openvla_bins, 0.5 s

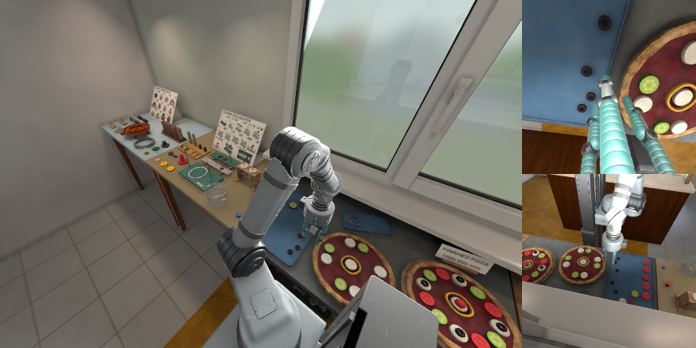R 205 259 780, 0 78 63, 95 -20 25, 48. Base. Camera 761, 0 -78 -63

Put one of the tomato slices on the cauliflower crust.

51 110 149 128 74 85 96 128 128 128
